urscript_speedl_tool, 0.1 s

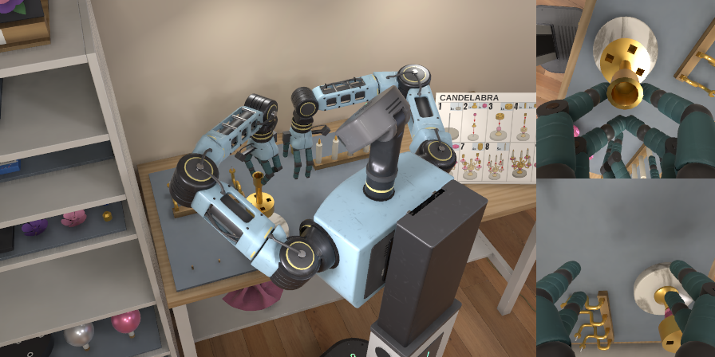R 58 1107 1263, -10 99 -3, 28 0 -96, 88, tips 19 -52 131, 19 52 132, -19 51 131, -19 -52 132. L -39 1032 1134, 0 100 0, -69 0 72, 23, tips 18 19 129, 19 -20 130, -19 -5 126, -19 5 125. Base. Camera 1285, -2 68 73, 100 3 0

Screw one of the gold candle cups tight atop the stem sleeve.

speedl(in_tool([0.000, 0.000, 0.000, 0.00, 0.00, 0.00]), a=5) # right
rq_move(52) # right
set_thumb([0.000, 0.000, 0.000]) # right
set_index([0.000, 0.000, 0.000]) # right
set_middle([0.000, 0.000, 0.000]) # right
set_ring([0.000, 0.000, 0.000]) # right
speedl(in_tool([0.006, -0.041, 0.001, 0.00, 0.01, 2.10]), a=5) # left
rq_move(237) # left
set_thumb([0.000, 0.000, 0.000]) # left
set_index([0.000, 0.000, 0.000]) # left
set_middle([0.000, 0.000, 0.000]) # left
set_ring([0.000, 0.000, 0.000]) # left
set_base([0.000, 0.000, 0.00])
